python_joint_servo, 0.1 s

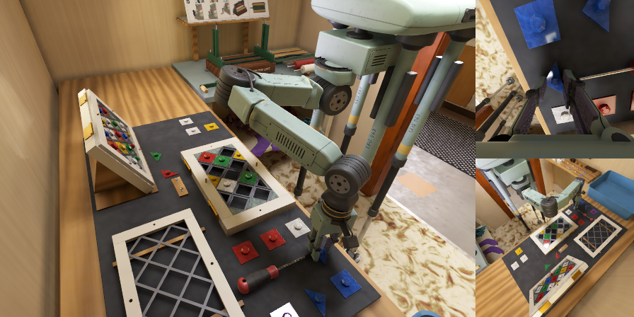R joints 6 104 -96 116 -80 79 33, 501 347 33, 0 0 -100, 97 -26 0, 29. Torso joints 618. Base. Camera 887 592 622, -38 -69 -61, -89 46 3
arm.servo_j([0.105, 1.814, -1.668, 2.017, -1.389, 1.376, 0.574])
arm.gripper.move(0.029)
torso.move(0.618)
base.move(0.000, 0.000, 0.000)

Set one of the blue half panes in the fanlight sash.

arm.servo_j([0.098, 1.816, -1.671, 2.012, -1.386, 1.383, 0.574])
arm.gripper.move(0.000)
